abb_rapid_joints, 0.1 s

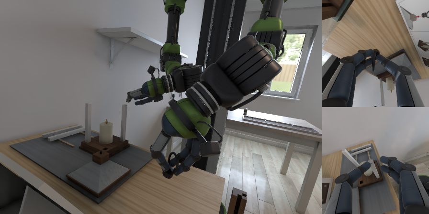R joints -37 1 84 -71 -93 -149, 423 -193 210, -15 -85 -50, -97 23 -10, 21, tips 0 -20 146, 12 19 147, -12 19 147. L joints -7 26 54 43 -60 131, 621 58 129, -17 -23 -96, 69 -72 5, 5, tips 0 10 145, 12 -12 148, -12 -11 147. Torso joints 813. Base. Camera 907 157 314, -88 -42 -20, -45 89 11
T_ROB_R: MoveAbsJ [-37.4,1.4,83.9,-71.0,-93.3,-148.7], vmax, fine, tool0;
T_ROB_R: g_MoveTo 21.2;
T_ROB_R: Set_thumb [0.0,-19.6,145.8];
T_ROB_R: Set_index [11.5,18.6,146.7];
T_ROB_R: Set_middle [-11.5,18.7,146.5];
T_ROB_L: MoveAbsJ [-6.6,26.4,54.0,43.4,-60.1,130.7], vmax, fine, tool0;
T_ROB_L: g_MoveTo 4.6;
T_ROB_L: Set_thumb [0.0,10.4,145.1];
T_ROB_L: Set_index [11.5,-12.0,147.9];
T_ROB_L: Set_middle [-11.5,-10.6,147.4];
Set_torso [813.1];
Set_base [0.0,0.0,0.0];

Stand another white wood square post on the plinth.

T_ROB_R: MoveAbsJ [-34.6,-1.6,93.1,-69.5,-95.9,-143.7], vmax, fine, tool0;
T_ROB_R: Set_thumb [0.0,-19.5,145.8];
T_ROB_R: Set_index [11.5,18.7,146.7];
T_ROB_R: Set_middle [-11.5,18.8,146.5];
T_ROB_L: MoveAbsJ [-6.6,26.5,53.8,43.4,-60.1,130.7], vmax, fine, tool0;
T_ROB_L: g_MoveTo 0.0;
T_ROB_L: Set_thumb [0.0,-19.5,126.2];
T_ROB_L: Set_index [11.5,15.0,132.9];
T_ROB_L: Set_middle [-11.5,15.4,133.4];
Set_base [0.0,-0.1,0.0];
